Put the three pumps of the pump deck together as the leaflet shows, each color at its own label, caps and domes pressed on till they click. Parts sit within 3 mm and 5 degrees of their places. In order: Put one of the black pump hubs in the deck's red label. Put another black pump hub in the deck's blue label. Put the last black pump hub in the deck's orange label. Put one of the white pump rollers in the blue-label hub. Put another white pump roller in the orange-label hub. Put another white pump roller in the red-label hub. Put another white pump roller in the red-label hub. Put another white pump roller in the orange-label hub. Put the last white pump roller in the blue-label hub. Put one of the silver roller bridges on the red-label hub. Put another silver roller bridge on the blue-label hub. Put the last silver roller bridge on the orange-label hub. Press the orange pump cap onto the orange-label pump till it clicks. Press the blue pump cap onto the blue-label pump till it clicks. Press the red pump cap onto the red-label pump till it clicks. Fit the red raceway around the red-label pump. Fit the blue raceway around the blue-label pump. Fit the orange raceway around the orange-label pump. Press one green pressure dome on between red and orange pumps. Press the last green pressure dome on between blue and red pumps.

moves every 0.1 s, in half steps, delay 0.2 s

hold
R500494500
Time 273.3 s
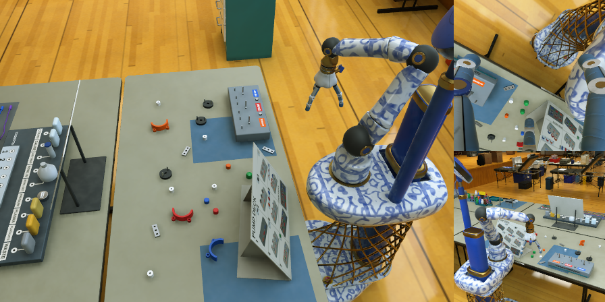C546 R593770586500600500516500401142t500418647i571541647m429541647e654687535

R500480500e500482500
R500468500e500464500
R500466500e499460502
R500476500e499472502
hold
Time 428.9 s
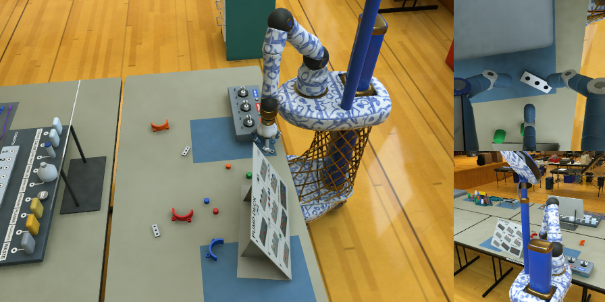C546 R538829578500600500585500447054t500465636i530518636m470518636e546689604

R498526506t500512496i491494496m509495496
R498534506500498500500i490494497m509494497
R498532506i491495499m509495499
R498524503t500502500i489494500m510494500
R500516500t500503500i496498500m505497500
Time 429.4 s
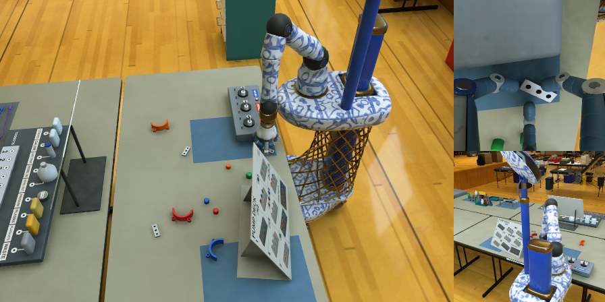C546 R538835579500600500585500447031t500477632i520511633m479512633e544694599

R500508500t500505501i495497500m505497500
Rt500504500i500501500m500501500
Rt500504500
Rt500500499i497499499m503499499
R500506500t500501498i494497497m506497497
Rt500502498i492495496m509495496
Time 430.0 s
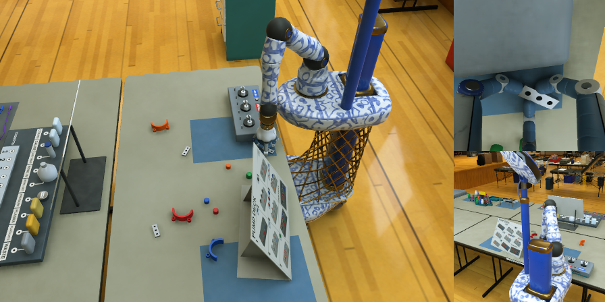C546 R538837580500600500585500447022t500482632i516509632m483510632e544695597

Ri492496496
hold
R499494502500502500500
R499472502500506500500
R499438502500514500500i491498496m509497496
R498404503500522500500
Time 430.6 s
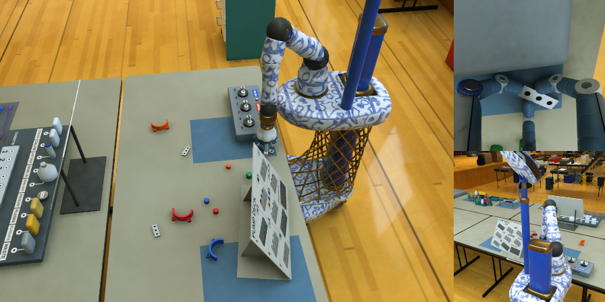C546 R538837579500600500585500447021t500481631i517508632m483508632e544695598

R489390517500530500500m509498495
R474394540500536500500
R454420566501540498500
R437456588499542497500i491498495
R434482605499544497500
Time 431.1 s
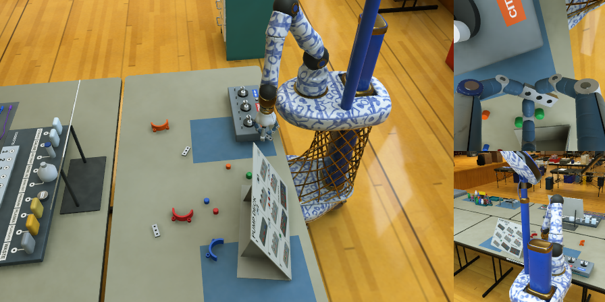C546 R535814583499600500571501430021t500482631i516508632m483508633e553679619

R440496614501544498500t500502500
R455500619502544501500
R469500623502542501500m510498494
R482500627500538500500i490498495
R492500622501532498500
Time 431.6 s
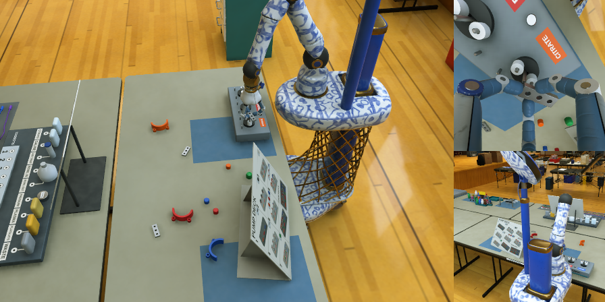C546 R520808610500600499539499408021t500482631i516508632m483508633e555676635

R498502602503526499500
R501506572502518501500
R499506542502510501500
R500504519
hold
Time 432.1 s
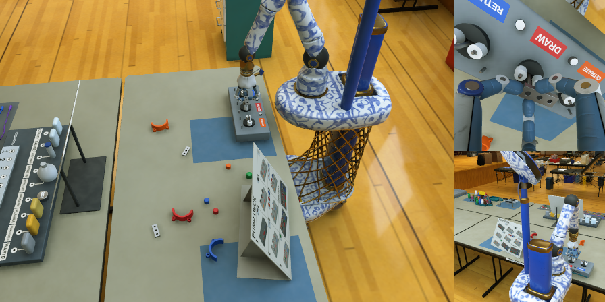C546 R518809638500600499512499401021t500482632i517508633m484508633e557675647

R501500498i490499495
Rt500501500
R498502499496500499500
R497506501487502498500
R497510501486504500500
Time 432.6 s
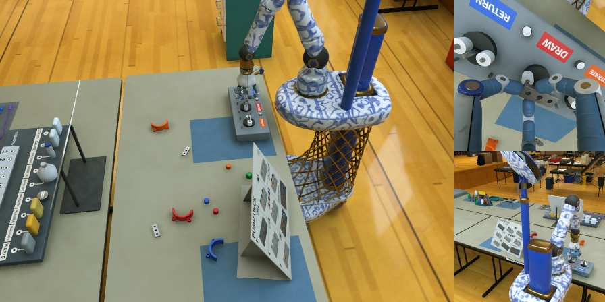C546 R518810640500600499511499401021t500482632i517508633m483508633e557676648

R497512501
R499516497497500501500
R499518497
R500518500i490499494
R500518500
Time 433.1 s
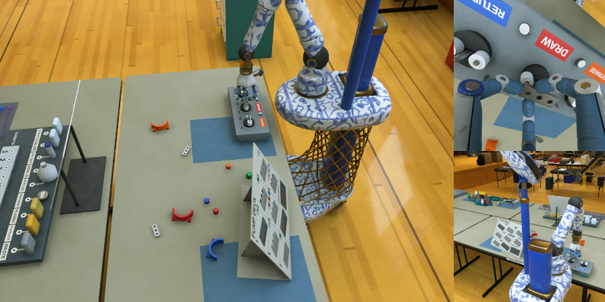C546 R517812640500600492509492401021t500481632i517507633m484508633e554678653

R500514500500498500500
hold
R500502500
hold
Rt500501500m510499494
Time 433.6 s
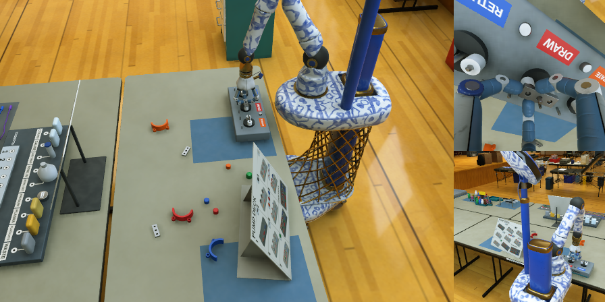C546 R517816640500600492510492401021t500481632i517508632m483508633e551680654

Ri494499498m505499498
R500500500t500500499i499500500m500499500
Rt500499500i501500500m499500500
Rt500498500i502501500m498501500
Rt500497500i502501500m498502500
Rt500497500i503502500m497502500
Rt500493500i506505500m494504500
Rm495504500
R495486497500502500500t500497500i503503500m497503500
R491462492500504500500t500494501i506504501m494504501
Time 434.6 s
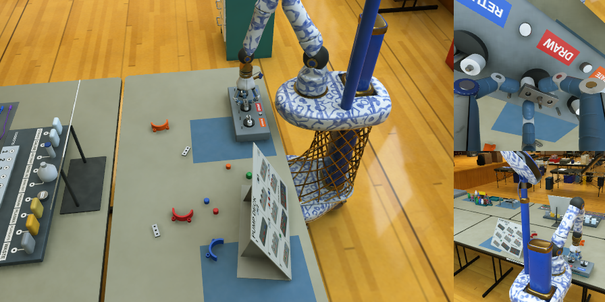C546 R517816640500600492510492401033t500475632i522511632m478511632e551680654

R468460472500508500500t500493504i507505504m493505504
R435480443501512498500t500494503
R408504421502514497500
R399518410503518499500
R397524409503520499500e425548436
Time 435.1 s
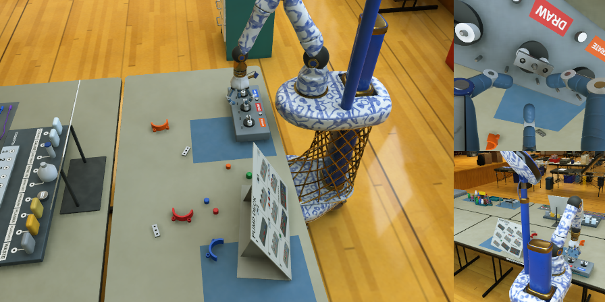C546 R507810631501600493503493400052t500466635i530517636m470517636e552679650

R396526410503522499500
R396528410504522501500
R396528410503524502500
R396526410503522502500
R396526410503522502500
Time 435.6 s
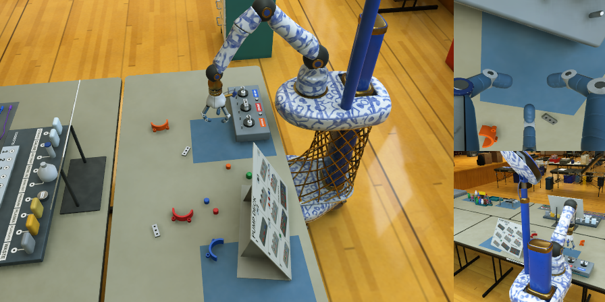C546 R478817605501600497482497402053t500466635i530518636m470517636e529696630

R397528413503520502500
R398528414502518504500
R416530431501514503500
R446536455501510503500
R473532480
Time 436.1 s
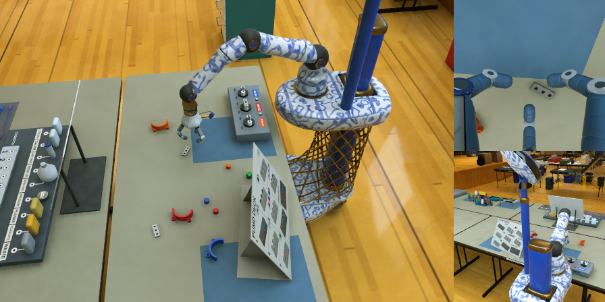C546 R454824584501600500467500406053t500466635i530518636m470517636e518717616

R490516493
hold
R499500502
hold
R498510503t500507497i495497496m505497496
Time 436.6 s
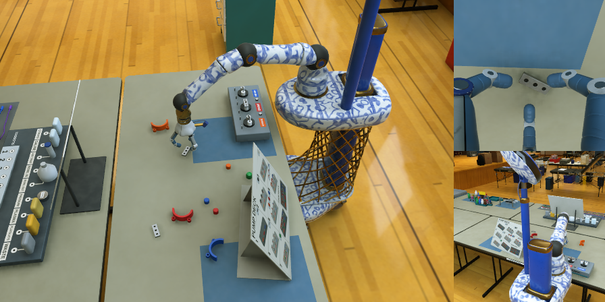C546 R449829580500600500464500407053t500466635i530518636m470517636e515730611

R498528506t500512497i490494496m509495496
R498540506t500511498i490494497m510494497
R498536503500498500500i491495499m508495499
R499528502t500501500i490494500m510494500
R500518500t500505500i496498500m505497500
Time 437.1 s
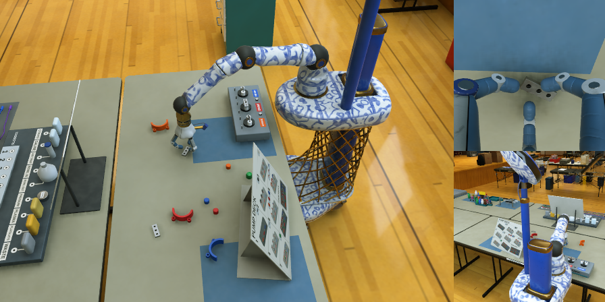C546 R448835581500600500464500407032t500477633i521512633m479512633e514733611

R500510500t500504500i495497500m505497500
Ri500501500m500501500
Rt500499500i497500499m502499499
R502508501t500501498i495498497m505498497
Rt500503498i492496496m508496496
Ri491496496m509496496
Rt500503498
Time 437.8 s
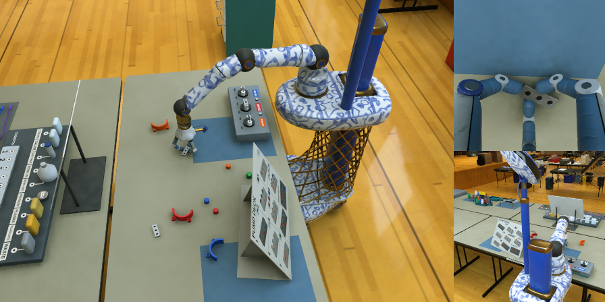C546 R448837581500600500465500406021t500481632i517508632m483508632e513736611

Ri491497496
R504494505500498500500
R508474510m509497496
R520456528500494500500i491497495m509497495
R543450555501492498500
R563458579501490498500
R573466593501488498500t500502500
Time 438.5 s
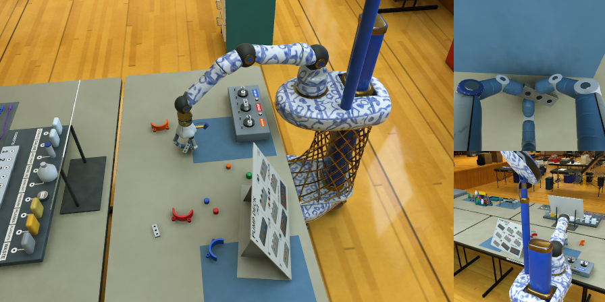C546 R450833583499600499467499405021t500482631i516508633m483508633e515729613

R577472598501486498500
R579472602501484498500
R577472601501484498500t500502499
R576474600501484498500
R577476601501482498500m510498494
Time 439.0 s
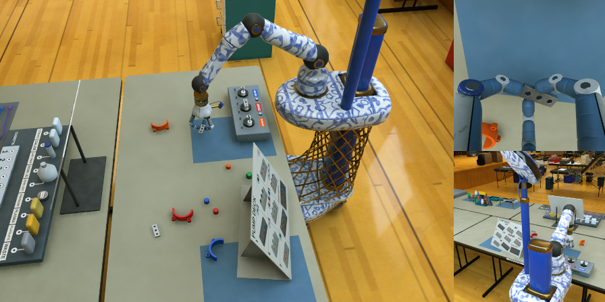C546 R468824607499600499478499402021t500482632i516508633m483508633e523704628

R577474601501482498500i490498494
R577474601501484498500
R577474601501484498500
R577476601502484497500
R576474603502486497500
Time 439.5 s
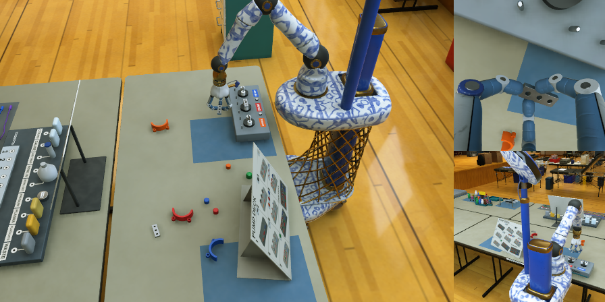C546 R490817636499600499495499400021t500482631i516508633m483508633e539687647

R574474599501488498500
R572476595501488498500
R561482578501490498500
R542492556t500501500
R524498533501498498500
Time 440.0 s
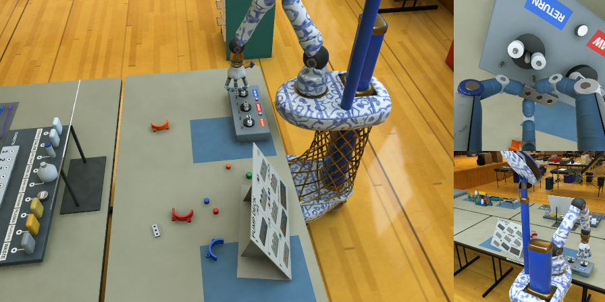C546 R508811659499600500506500400021t500482631i516508633m483508633e553680657

R510500514
hold
hold
hold
R501506498491502499500
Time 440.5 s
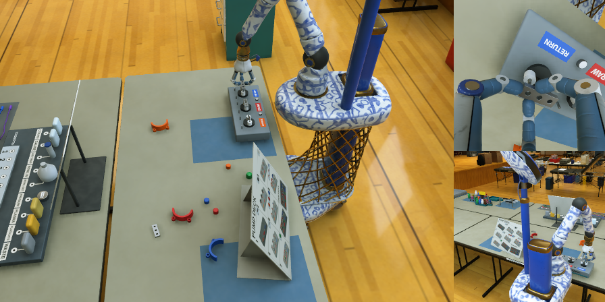C546 R514810668500600500509500400021t500482632i516508633m483508633e558678661

R501510496483504501500
R501512498
R500514500494502501500
R501516498
R500518500
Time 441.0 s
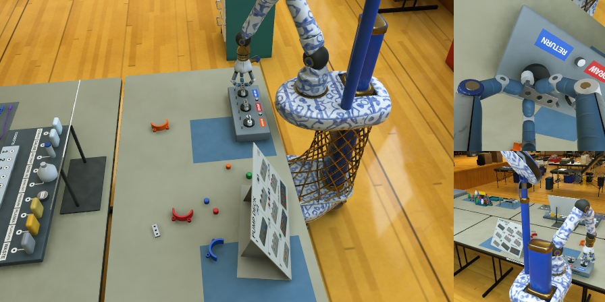C546 R515812667500600493507493401021t500482632i516508633m483508633e558680665

R498518499500496500500
R498516499500492500500t500501500
R500510500i489499494
R500504500m510498494
hold
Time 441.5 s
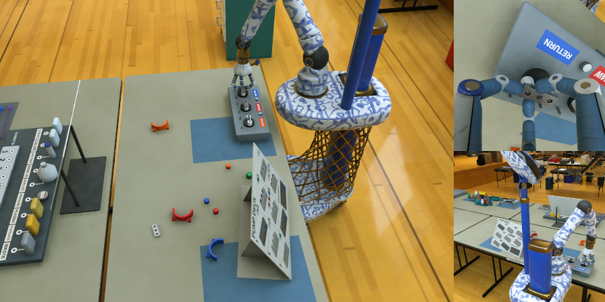C546 R515816667500600492510492401021t500482631i517508632m483508633e555682668

Rt500500501
Ri492499496m508498496
Rt500500501i497500499m503499499
R500502500t500499500i501500500m499500500
Rt500498500i501501500m499501500
Rt500497500i502501500m498501500
Rt500497500i502502500m498502500
Rt500494500i505504500m495504500
Rt500494501i506504500m494504500
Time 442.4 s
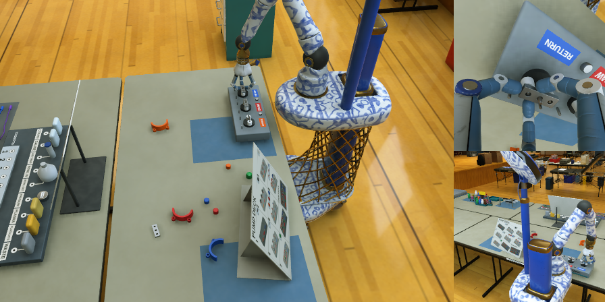C546 R514816667500600492510492401025t500479631i518509633m482509633e554683668

Rt500495501i505504500
R500498500t500500501i500501500m500501500
R497480498500504500500t500496500i504503500m496503500
R494458491497508501500t500492504i508505505m492505505
R478446464494516501500t500488510i513508512m487508512
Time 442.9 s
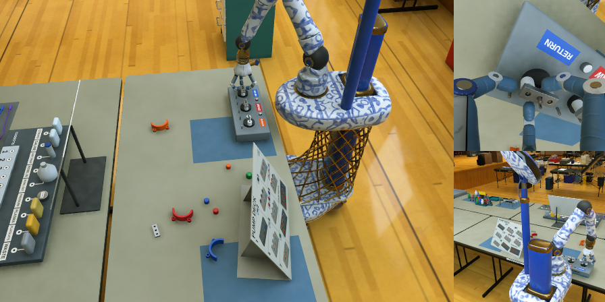C546 R514816667500600492510492401037t500473632i523513633m477513633e554683668

R456452433490524501500t500488513i509505511m491505511
R435474405487530501500i507504508m493504508
R428500395484534502500
R425514389483538501500t500498501
R423518387483540501500t500500499
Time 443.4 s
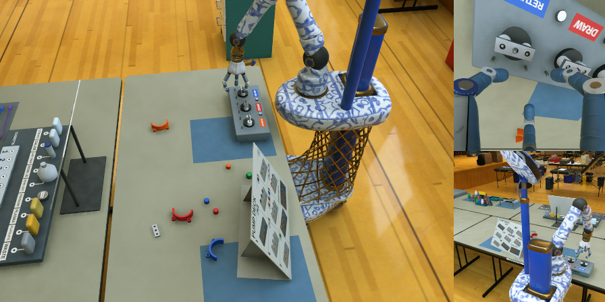C546 R504806651497599486490485402070t500458646i538521646m463521646e557679661

R425518389481542500500t500498500
R426518390479544499500t500499500
R424518390481546497500
R425516389479546496500
R425516389477544495500
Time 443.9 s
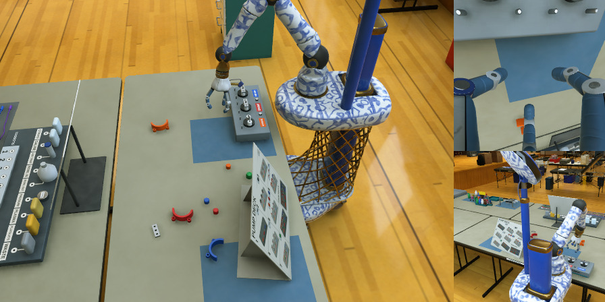C546 R485810622491596473454472416072t500456646i538522646m462522647e542686654

R425518391478544493500
R425518391479544491500
R425518389479544491500
R424518390478542490500
R424518390478540490500
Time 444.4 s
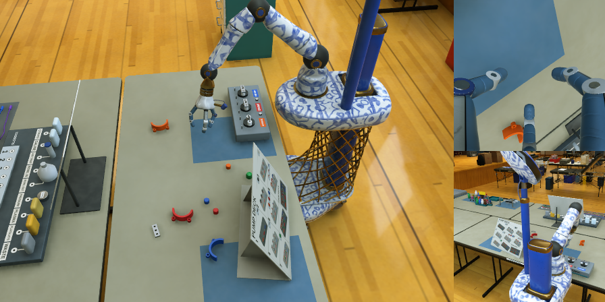C546 R465815592485591462423465446072t500456646i538522646m462522647e527698642

R424518390479538489500
R425518391481534490500
R424518393482530491500
R428516398484528492500
R442514417487522494500
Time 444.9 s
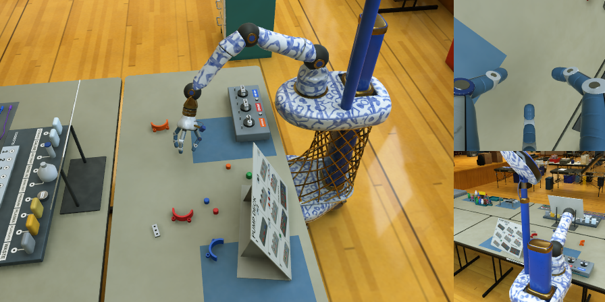C546 R445819563481586452407468481072t500456646i538522646m462522647e517715624

R459510442492514497500
R476506470496508499500
R489504488
hold
R499500502
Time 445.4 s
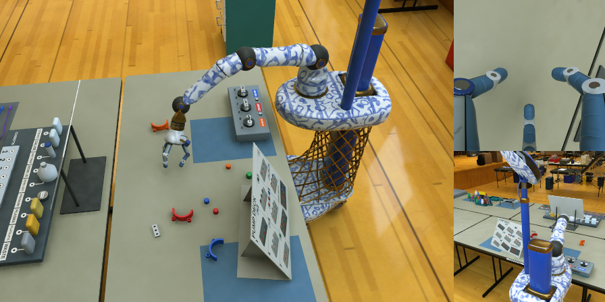C546 R434822546478583449404473496072t500456646i538522646m462522647e514735610

hold
hold
B500502500
B502507500
B504516500
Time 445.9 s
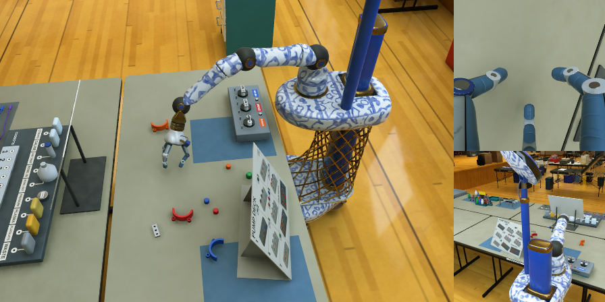C546 R434822546478583449404472496072t500456646i538522646m462522647e514734610

B507527500
B510536499
B512544499
B513551499
B514556500
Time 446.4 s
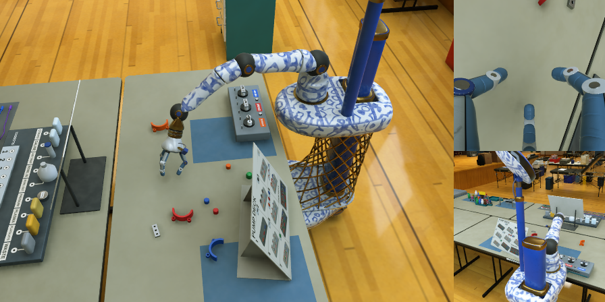C546 R432822533478583449404472497072t500456646i538522646m462522647e513734599

B515559500
B516561499
B516561499
B516559499
B515555499
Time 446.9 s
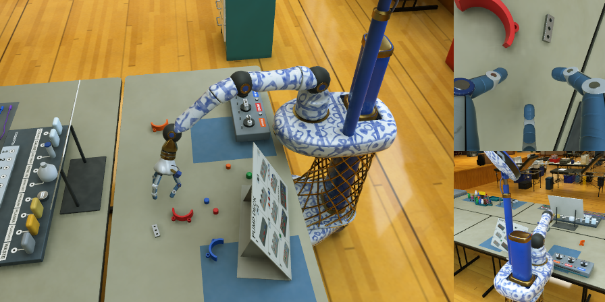C546 R427822503477583449404472497072t500456646i538522646m462522647e508734570

B513549500
B511543500
B509534500
B506525500
B504515500
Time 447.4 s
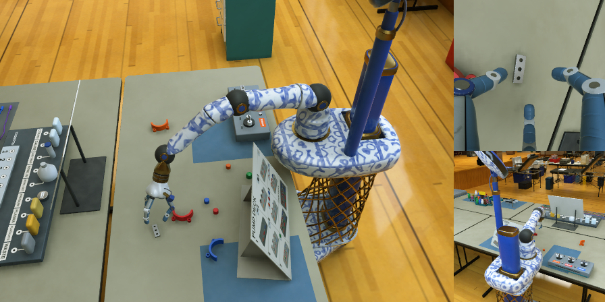C546 R423822476477583449404472497072t500456646i538522646m462522647e504734542

hold
hold
hold
hold
hold
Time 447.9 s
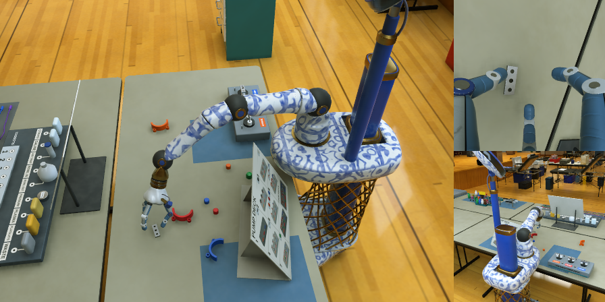C546 R422822471477583449404472497072t500456646i538522646m462522647e503734534

hold
Rt500505501m504498501
hold
Rt500505500m504498500
Rt500506500m505497500
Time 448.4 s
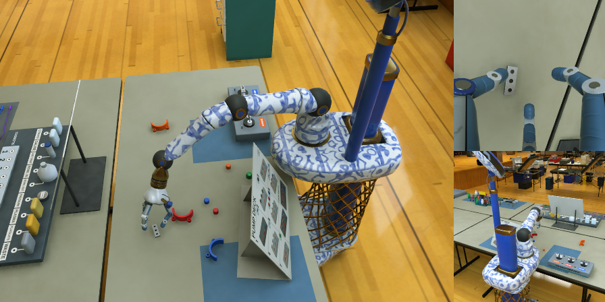C546 R422822471477583449404472497068t500460647i538522646m464521647e503734534

Rt500506500
Rt500506500m504498500
Rt500506500m504498500
Rt500506500m504498500
Rm504497500
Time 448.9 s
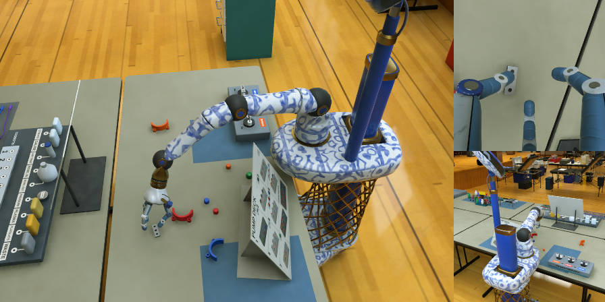C546 R422822471477583449404472497059t500468647i538522646m469518647e503734534

Rm504497499
Rm505497499
hold
R500502500m502499500
R503512499
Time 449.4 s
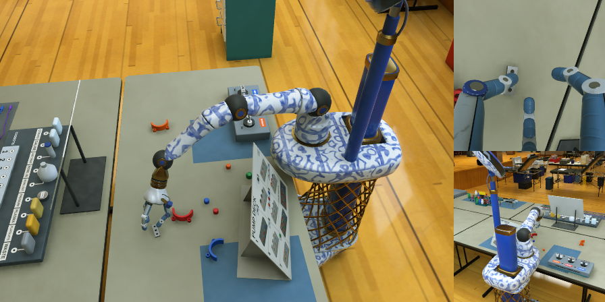C546 R422822471477583449404472497050t500473647i538522646m476514647e503734534

R506524499
R506530499
R504528501
R502524501
R502520501
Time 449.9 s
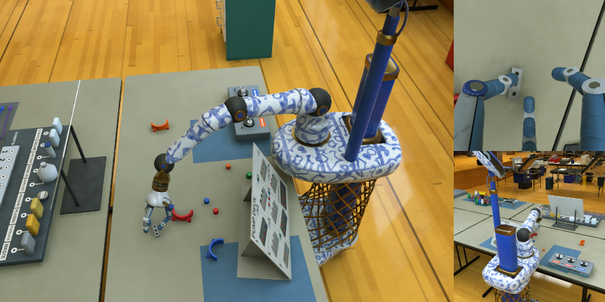C546 R423827471477583449404472497049t500473647i538522646m477513647e503737534

R502518501
R500512500
R500506500
hold
Rt500501499
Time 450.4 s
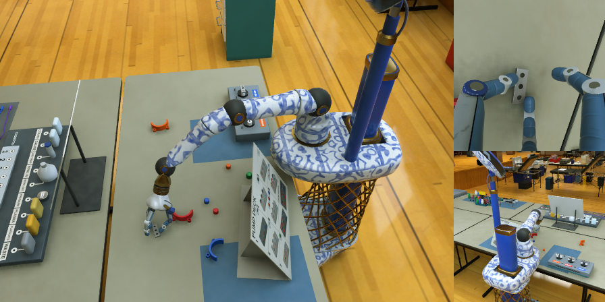C546 R424831471477583449404472497049t500473647i538522646m477513647e502740534

hold
Rt500506500m504498501
Rt500505501
Rt500506500
Rt500505500m505497499
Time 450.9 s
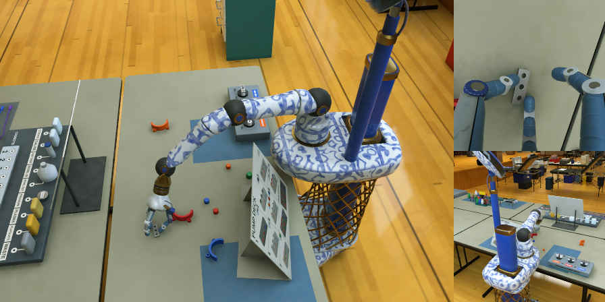C546 R424831471477583449404472497046t500477647i538522646m478513647e502740534

Rm505497499
Rt500503500
Rt500503499m505496499
Rt500503499m505496499
Rm504496499
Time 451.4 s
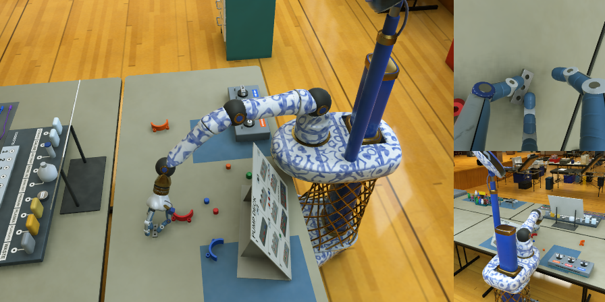C546 R424831471477583449404472497037t500483647i538522646m485510647e502740534

Rt500500499m501497499
Rt500499500m499498499
Rt500498500m497499499
Rt500497501m496501499
Rt500497502m495502500
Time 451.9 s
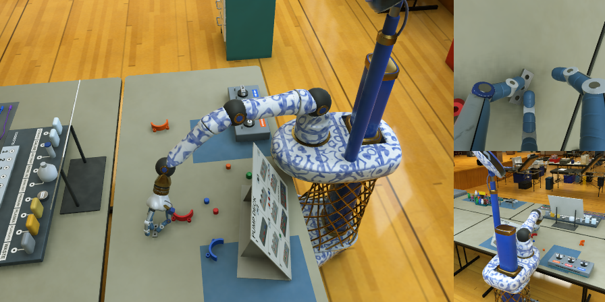C546 R424831471477583449404472497035t500483646i538522646m487507646e502740534

R500502500m498502501
R498504503m501501501
R491504521t500500501
R483502541t500501500
R477502557t500502499
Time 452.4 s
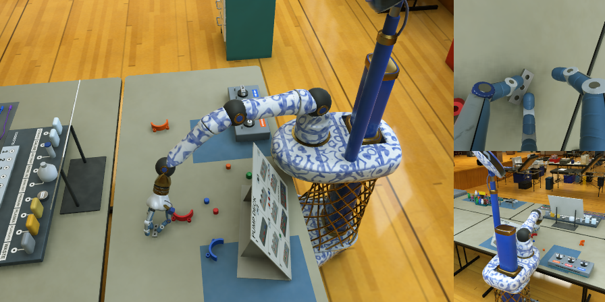C546 R423832471477583449404472497038t500482647i538522646m484509646e502740534

R474502565t500502498m501499500
R479502568t500502498m502498500
R488500569t500500498
R503500569t500499500m501497501
R517500566t500497502m499497501
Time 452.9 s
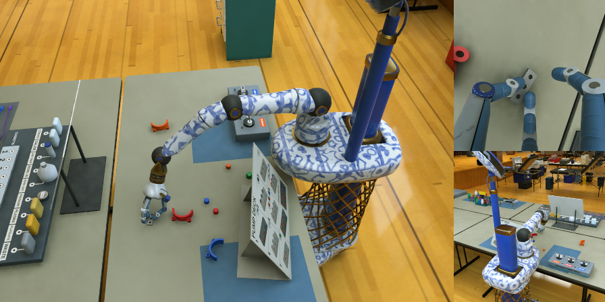C546 R418832487477583449404472497035t500484645i538522646m486509646e500741543

R533500560t500498502m497498500
R545502551t500499502m496499500
R554502545t500499502m496501500
R555500541t500498502m496501500
R552500534m497502499
